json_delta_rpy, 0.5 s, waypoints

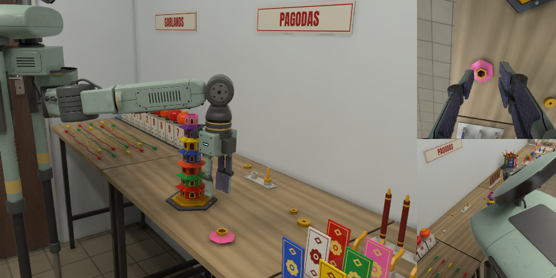R 718 -406 126, -2 1 -100, 75 66 -1, 39. Base. Camera 629 -1314 507, 7 96 -27, 100 -7 1

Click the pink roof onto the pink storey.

{"arm": {"position": {"x": 10.7, "y": -36.4, "z": -56.0}, "rotation": {"roll": -0.1, "pitch": -0.5, "yaw": 2.5}}, "base": {"forward": 0.1, "left": 0.0, "turn_left": 0.0}}
